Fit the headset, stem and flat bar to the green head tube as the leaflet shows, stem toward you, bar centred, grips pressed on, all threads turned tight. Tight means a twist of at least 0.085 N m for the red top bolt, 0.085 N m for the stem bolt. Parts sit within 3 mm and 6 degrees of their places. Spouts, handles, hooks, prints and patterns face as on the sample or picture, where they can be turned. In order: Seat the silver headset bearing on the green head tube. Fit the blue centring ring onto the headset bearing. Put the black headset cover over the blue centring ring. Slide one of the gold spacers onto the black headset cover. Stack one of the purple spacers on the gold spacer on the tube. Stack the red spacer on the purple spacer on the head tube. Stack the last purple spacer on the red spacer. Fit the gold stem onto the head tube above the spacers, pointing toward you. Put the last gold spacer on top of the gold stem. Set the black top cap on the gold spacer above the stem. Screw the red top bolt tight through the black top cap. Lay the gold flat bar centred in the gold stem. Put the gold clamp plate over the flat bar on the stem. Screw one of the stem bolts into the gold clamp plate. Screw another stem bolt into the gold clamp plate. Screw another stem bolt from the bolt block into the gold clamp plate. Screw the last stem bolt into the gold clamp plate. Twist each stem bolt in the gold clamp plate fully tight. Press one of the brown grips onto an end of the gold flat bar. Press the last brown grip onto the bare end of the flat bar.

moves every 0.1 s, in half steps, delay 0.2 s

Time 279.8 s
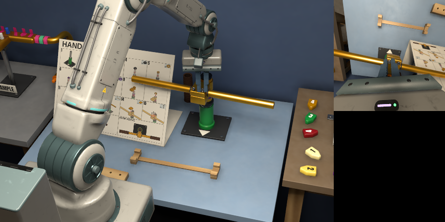C539 R512717540499600500401499516009e472603483

R504502499499620498500
R502502499500620500500
R504500499500620500500
R504500499500620500500
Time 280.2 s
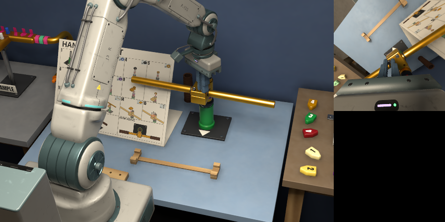C539 R512717540500600500447500585009e465604488

R504502499500620500500
R502502499500620500500
R502500499500620500500
R502500499500620500500
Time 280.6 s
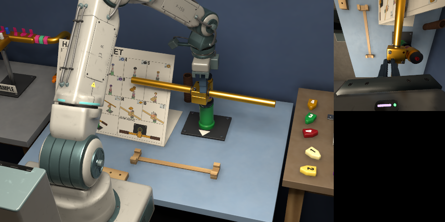C539 R513717540500600500530500595009e459606492

R502500499500620500500
R503500501499620498500
R500500500499620498500
R500496500500618500500
